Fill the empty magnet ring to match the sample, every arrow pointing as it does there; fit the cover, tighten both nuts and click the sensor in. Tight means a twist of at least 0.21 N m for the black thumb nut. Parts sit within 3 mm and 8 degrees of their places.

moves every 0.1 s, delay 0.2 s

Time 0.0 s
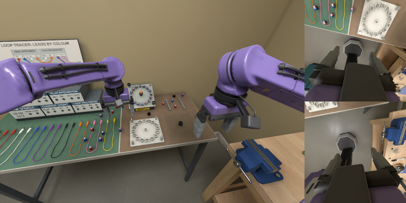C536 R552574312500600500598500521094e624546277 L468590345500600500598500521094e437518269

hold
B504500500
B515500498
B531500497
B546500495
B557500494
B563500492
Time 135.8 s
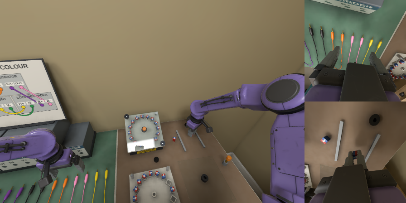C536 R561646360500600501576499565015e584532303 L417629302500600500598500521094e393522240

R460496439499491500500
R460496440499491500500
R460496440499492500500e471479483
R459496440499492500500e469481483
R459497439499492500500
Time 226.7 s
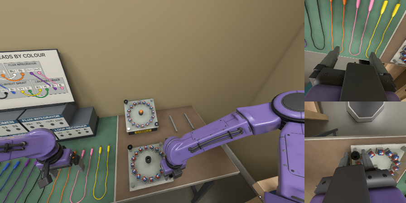C536 R525646306500600500406500465039e596546306 L417629302500600500598500521094e393522240

R500500500500523500500e498497500
R500500500500545500461
R500500500500564500500e491487499
R499500500500570500500
R499500500500571499500e488486499
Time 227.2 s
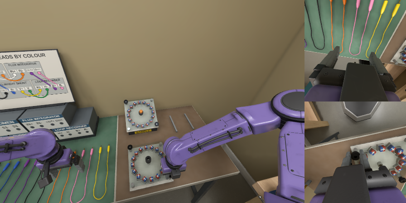C536 R525646305500600500400500492027e595545306 L417629302500600500598500521094e393522240

R500500500500572499500
R500500500500571499500
R500500500500571500500e484481496
R500500500500571499500
R500500499500572499500e482481495
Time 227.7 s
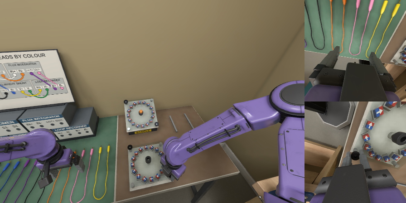C536 R524646305500600500439500580027e590539305 L417629302500600500598500521094e393522240

R501500499500572499500
R501500499500571500500
R501500499500571500500e476478492
R500500498500571500500
R500500498499572500500e472479490
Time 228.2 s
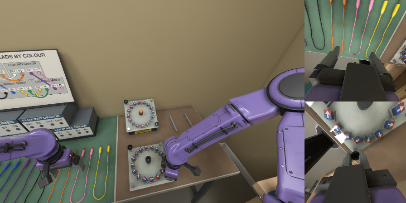C536 R525646306500600500535500594027e582530302 L417629302500600500598500521094e394522240

R500500498499571500500e469479487
R500500498499571500500e468480486
R500500497500571500500e467481485
R499500497500572500500
R499500497500572500500
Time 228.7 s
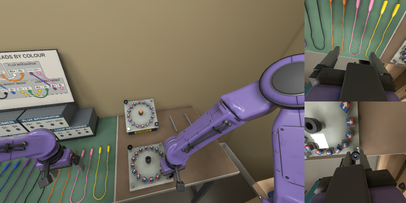C536 R525647306500600500598500520027e570521298 L417629302500600500598500521094e393522240

R499500497499571500500
R499500497500571500500e468490483
R498500498500571500500
R498499498500564500500
R498499498500527500500
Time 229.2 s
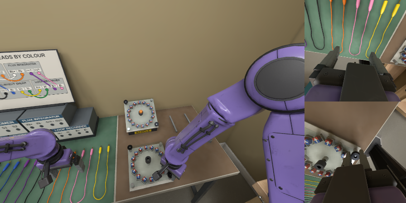C536 R525647306500600500569500428027e556515291 L417630302500600500598500521094e393522240

R498499498500483500512
R498499498500447500500e521505512
R498500498499432500500
R500501500499428500500
R501501501500428500500e535514519
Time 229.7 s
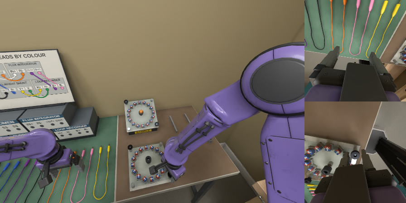C536 R525646305500600500565500424039e553514289 L417629302500600500598500521094e394522240

R501500501500429500500
R500500500500429500500
R500500499500430500500e536521516
R500500500500429500500
R500500500500429500500e534523514
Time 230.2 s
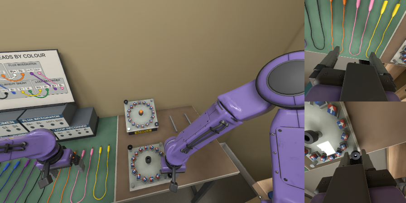C536 R525647305500600500599500515039e567520296 L417630302500600500598500521094e393522240

R500500500500429500500
R500500500500429500500e528523511
R500500500500429500500
R500500500500429500500e524522508
R500500500500429500500
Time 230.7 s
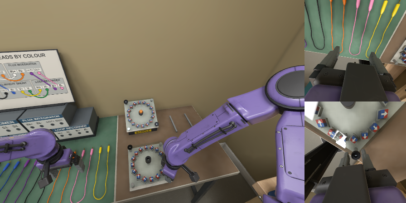C536 R525647305500600500540500592039e580529302 L417629302500600500598500521094e393522240

R500500500500429500500e519521506
R500500500500429500500
R500500500500429500500e517520504
R500500500500429500500
R500500500500429500500
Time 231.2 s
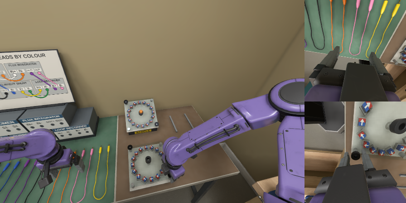C536 R525647305500600500444500583039e589537305 L417630302500600500598500521094e393522240

R501500500500429500500e513517502
R500500500500429500500
R500500499500436500500
R500500500500474500500e505508501
R500500500500517500461
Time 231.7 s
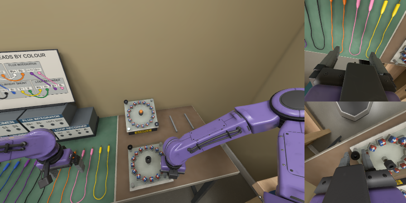C536 R525647306501600500400501497039e594544306 L417629302500600500598500521094e394522240

R500500500500553501500
R499500500500567501500e490485498
R499500500500571500500
R500500500500571500500e488483497
R500500500500572500500
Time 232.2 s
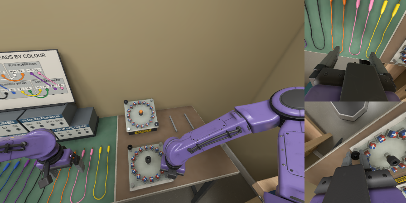C536 R525647306500600500405500531027e593543306 L417630302500600500598500521094e393522240

R500500499500572500500e486483496
R500500499500572500500
R500500499500571500500e483482496
R500500499500571500500
R500500499500571500500e479480494
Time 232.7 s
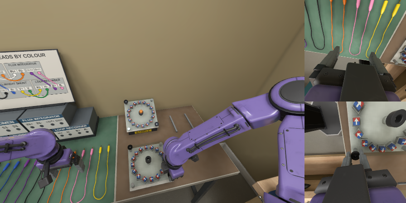C536 R525647306500600500476500597027e588536304 L417629302500600500598500521094e394522240

R500500499499571500500
R500500498499571500500e475480491
R500500498499572500500
R500500498499572500500e470479488
R500500498499572500500
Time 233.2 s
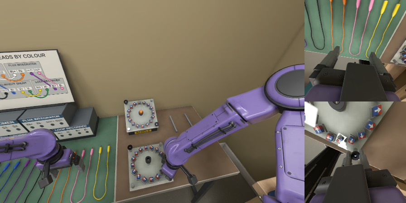C536 R525647306500600500569500573027e579528302 L417630302500600500598500521094e393522240

R500500498499571500500e467481486
R499500498500571500500e465482484
R499500498500571500500
R499500498500571499500
R499500498500571500500
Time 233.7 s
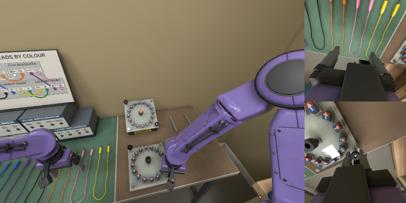C536 R525647306500600500598500480027e566519296 L417630302500600500598500521094e393522240

R499500498500571500500e469491484
R498500498500568500500
R498500498500549500500
R498500499500527500500
hold
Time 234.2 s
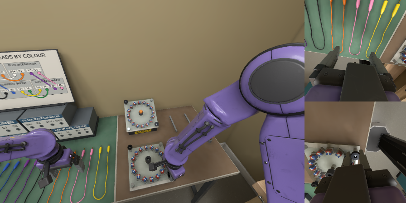C536 R525647306500600500537500407026e553514289 L417629302500600500598500521094e393522240

hold
hold
R498500499500477500500
R498500499499455500513
R498500499499435500500e527507515
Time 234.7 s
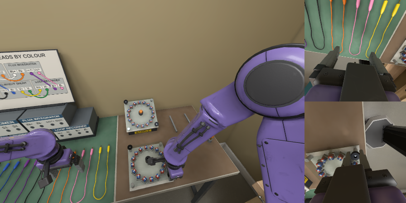C536 R525647306500600500522500403026e550514287 L417629302500600500598500521094e393522240

R499500499499429500500
R501500500500428500500e536512518
R501500500500429500500
R501500500500429500500
R500500500500429500500e537519518
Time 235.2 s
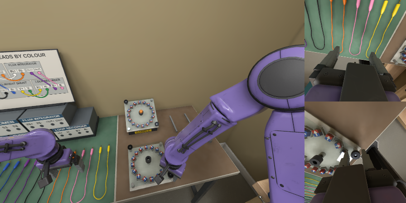C536 R525647305500600500590500456039e559516293 L417629302500600500598500521094e393522240

R499500500500429500500
R500500500500429500500e535523516
R500500500500430500500
R500500500500429500500e530523511
R500500499500429500500
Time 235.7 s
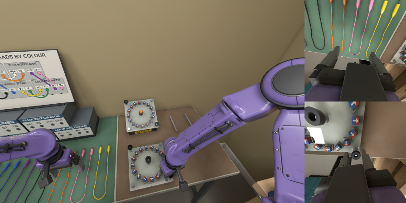C536 R525647305500600500585500553039e574524300 L417630302500600500598500521094e393522240

R500500499500429500500e525523508
R500500500500429500500
R500500500500429500500e521521507
R501500501500429500500
R500500500500429500500e517520505
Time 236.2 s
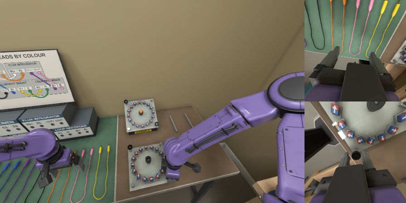C536 R525647305500600500501500600039e585533304 L417629302500600500598500521094e394522240

R500500500500429500500
R500500500500429500500e515519503
R500500500500429500500
R500500500500429500500
R500500500500429500500e512517502
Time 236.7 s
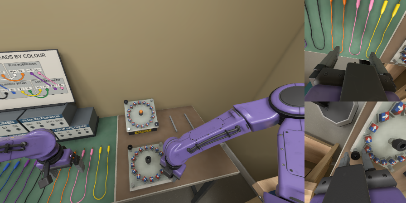C536 R525647305500600500416500554039e591541306 L417630302500600500598500521094e394522240

R500500500500433500500
R500500499500451500500
R500500500
hold
R500500500500498500461
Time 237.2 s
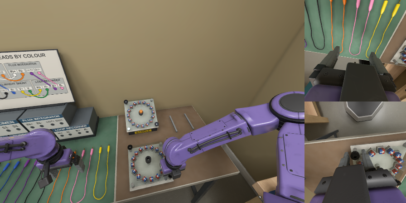C536 R525647305501600500405501468039e596547306 L417629302500600500598500521094e393522240

hold
hold
hold
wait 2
R499500499500523501500
R499500499500545501500e495492499
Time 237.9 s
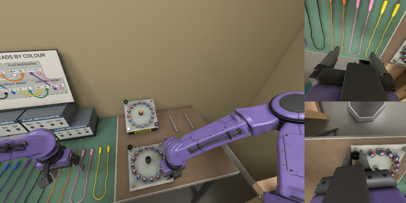C536 R525647306501600500407501464027e596547306 L417629302500600500598500521094e393522240

R499500499500564500500
R499500499499570500500e491488499
R499500499499572500500
R499500499499572500500e489486498
R500500499500572500500
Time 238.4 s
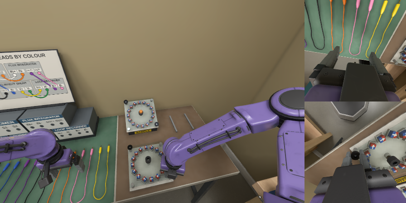C536 R525647306500600500405500530027e593544306 L417630302500600500598500521094e393522240

R500500499500572500500e486483496
R500500499500572500500
R500500499500572500500e484482495
R500500499500571500500
R500500499500571500500e480480494
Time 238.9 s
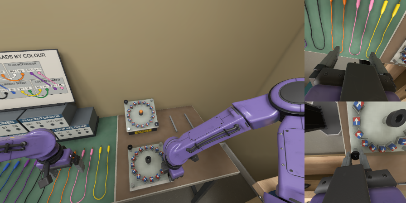C536 R525647306500600500476500597027e588537305 L417629302500600500598500521094e394522240

R500500499499571500500
R500500498499572500500e476479492
R500500498499572500500
R500500498499572500500e471479489
R499500498499572500500
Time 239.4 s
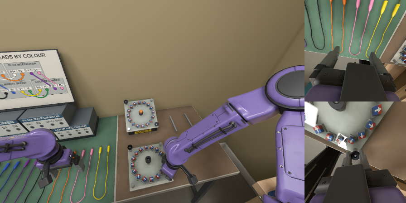C536 R525647306500600500569500573027e580528302 L417629302500600500598500521094e393522240

R499500498499570500500e468481487
R499500499500557500500
R500500500500491500500
hold
hold
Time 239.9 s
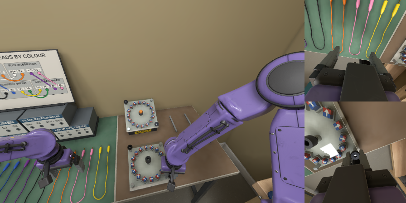C536 R525647305500600500599500489027e568520297 L417629302500600500598500521094e393522240

hold
hold
R499500501501509500500
R499500501501519500500e491495496
R499500501500526500500
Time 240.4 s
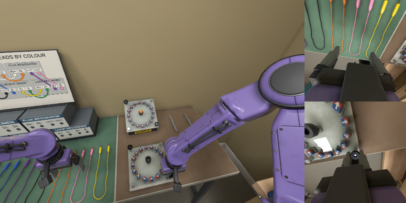C536 R525647306500600500598500518027e571522299 L417629302500600500598500521094e394522240

R500499500500525500500
R500499500500518500500
hold
hold
hold
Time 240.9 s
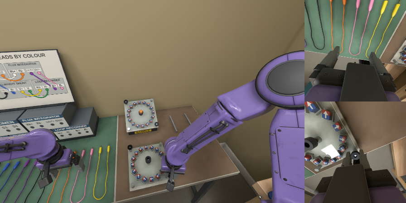C536 R525647306500600500599500490027e567520296 L417629302500600500598500521094e393522240

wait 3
R499499500
hold
hold
R499499500500501501512
hold
hold
R501500500500500500500
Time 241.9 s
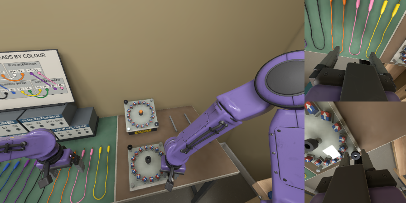C536 R525647306499600500599501488039e566519296 L417629302500600500598500521094e393522240

R501498500
R501490500
R502481501500499500500
R513478510500495500500
R527480520500490500497
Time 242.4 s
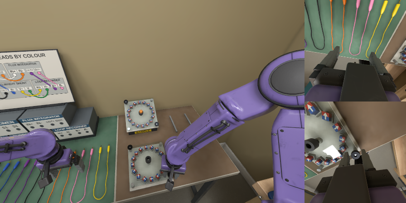C536 R525645306499600500599501487039e567519296 L417629302500600500598500521094e394522240

R542486531500485500500e562512492
R551490539500483499500e566518491
R556493542500481499500
R558494543500481499500
R558494543500480499500e552526484
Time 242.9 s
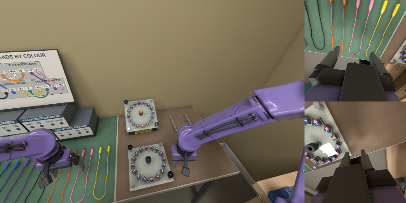C536 R538638316499600500600501504036e587520292 L417629302500600500598500521094e393522240

R558494543500480499500e546527485
R558494544501479499500e540528486
R559495544501479499500e533527488
R559495545501479499500e527526491
R559495544501480499500e522526494
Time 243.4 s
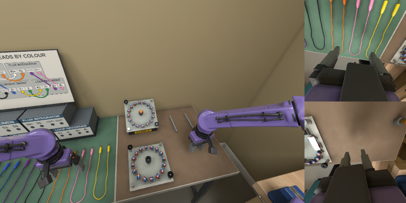C536 R561636334499600500595501532036e609531286 L417629302500600500598500521094e393522240

R558495544501480499500e517525498
R557496542501481499500e512523502
R550499538501482498500e506518505
R541502530501484499500e503515507
R525503519e501511506
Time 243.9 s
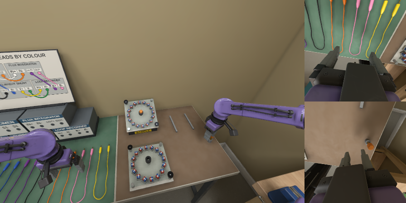C536 R584634351499600500582501557036e619542283 L417630302500600500598500521094e393522240

R513502510500494499500
hold
hold
hold
hold
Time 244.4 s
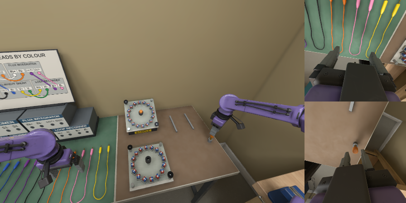C536 R593635358500600500574500567036e619547285 L417629302500600500598500521094e393522240

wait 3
R499500500
hold
hold
R500505500
R500511500
R500516500
R500517500
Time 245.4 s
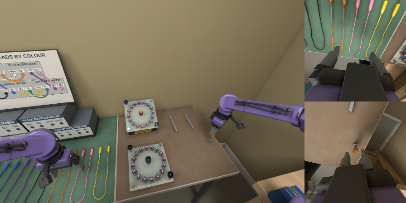C536 R592635358500600500574500567036e619546285 L417629302500600500598500521094e393522240

R499517500
R499516500
R500512500
hold
hold
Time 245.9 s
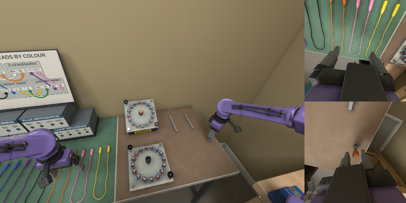C536 R592642358500600500574500567036e618548288 L417629302500600500598500521094e393522240

hold
R500500500501501500464
hold
hold
R500500500500500500500
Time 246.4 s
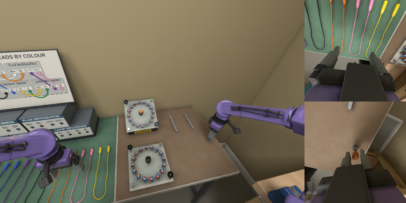C536 R592643358500600500575500567019e618549288 L417629302500600500598500521094e393522240

R500497500
R500485499
R497471498e504492490
R484467494e501488491
R467472488e496485495
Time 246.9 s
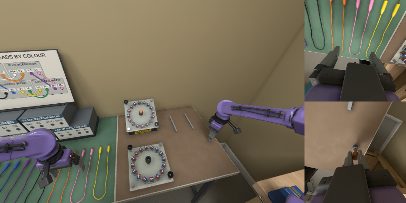C536 R592641358500600501575500566019e618548287 L417630302500600500598500521094e393522240

R450481482e489481502
R439487478e483479507
R434491476e479477510
R432492475e474477513
R431492474e471478514
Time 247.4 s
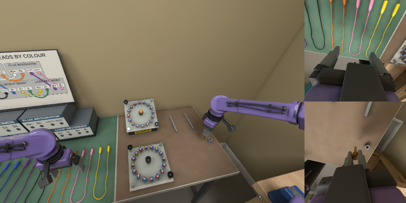C536 R577632352501600501575499566019e616542286 L417629302500600500598500521094e394522240

R431492474e467478515
R431493474e463479516
R431493475e460480516
R431493475e457482516
R431493475e454484515
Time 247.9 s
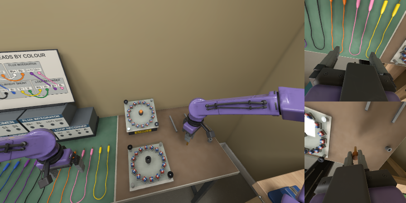C536 R549629341501600501575499566019e604532292 L417629302500600500598500521094e394522240

R431492475e452485513
R431492475e450487511
R431493475e448489510
R431494475e447492508
R437498477e450496507
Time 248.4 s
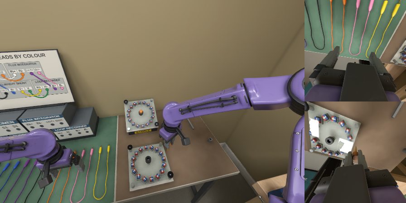C536 R521626331501600501575499566019e585525297 L417629302500600500598500521094e394522240

R446502480
R465506487
R482508494
R494507499
hold
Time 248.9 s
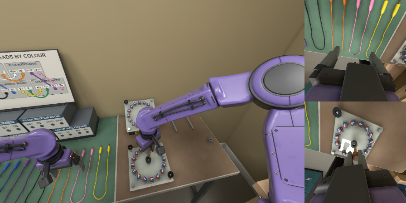C536 R499626323501600501575499566019e565523300 L417630302500600500598500521094e394522240

hold
hold
hold
R500502500
R501506501
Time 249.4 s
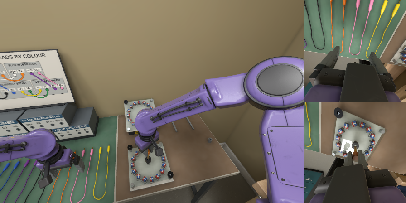C536 R498628323500600501575500566019e563524300 L417630302500600500598500521094e394522240

R501511501
R500515500
R500519500
R499521500
R500520500
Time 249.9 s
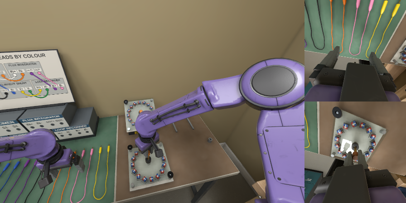C536 R499630323500600501575500566019e562525301 L417630302500600500598500521094e393522240

R500517500
R501514500e497508506
R500511500
R500510500
R500510500
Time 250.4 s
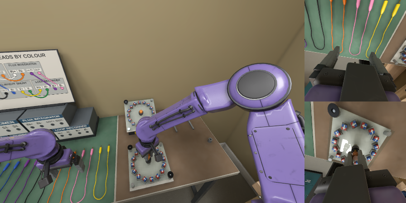C536 R499639323500600501575500566019e559528304 L417630302500600500598500521094e394522240

R500509500
R500508500
R500508500
R500510500
hold
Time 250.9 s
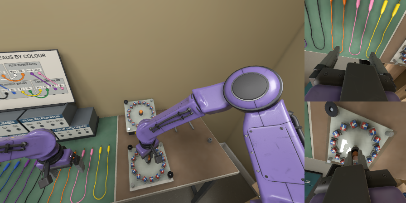C536 R498641323500600501575499566019e558530305 L417630302500600501598500521094e393522241

hold
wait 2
R499505500
R499502500
R499499500
R499497500
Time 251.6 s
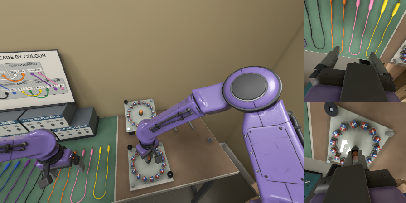C536 R498642324500600501575499566019e557530306 L417630302500600501598500521094e393522241

hold
hold
hold
R500500499
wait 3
R500500500500500500515
hold
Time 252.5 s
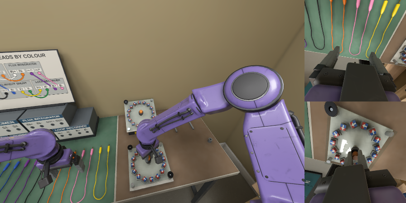C536 R499642323500600501575500566019e558529305 L417630302500600500598500521094e393522240

hold
R500500500
R500495500
R500482500499500500500
R505471501499502500500
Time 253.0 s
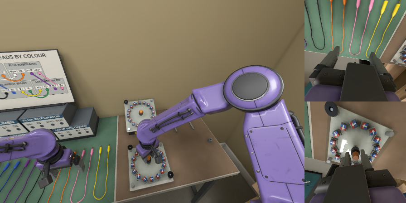C536 R499642323500600501575499566034e558529305 L417630302500600500598500521094e394522240

R519470504499506500500
R535476507500512500540e535485487
R551483510500516500540e543487485
R560486512500518500540e548489483
R564488513499519500520e548491480
